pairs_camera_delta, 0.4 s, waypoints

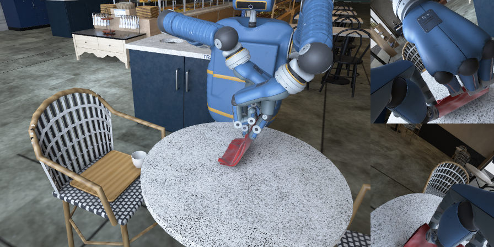R 278 -28 996, -1 87 49, 89 23 -39, 0, tips 27 63 197, 31 88 199, 11 72 101, -19 69 90. L 217 29 889, -2 88 48, 89 24 -39, 0, tips 26 -60 198, 31 -85 201, 11 -72 101, -19 -69 90. Camera 1345, 1 -88 -48

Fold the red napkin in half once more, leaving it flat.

R: position x=+47 y=+57 z=+3 rotation rx=-0.6 ry=+0.2 rz=-0.1 thumb thumb_x=+1 thumb_y=+4 thumb_z=-1 index index_x=+0 index_y=-3 index_z=-1 middle middle_x=+0 middle_y=+0 middle_z=+0 ring ring_x=+0 ring_y=+0 ring_z=+0 | L: position x=+48 y=+58 z=+4 rotation rx=-0.1 ry=+0.2 rz=-0.3 thumb thumb_x=+3 thumb_y=-24 thumb_z=-9 index index_x=+5 index_y=+27 index_z=-10 middle middle_x=+0 middle_y=+0 middle_z=+0 ring ring_x=+0 ring_y=+0 ring_z=+0
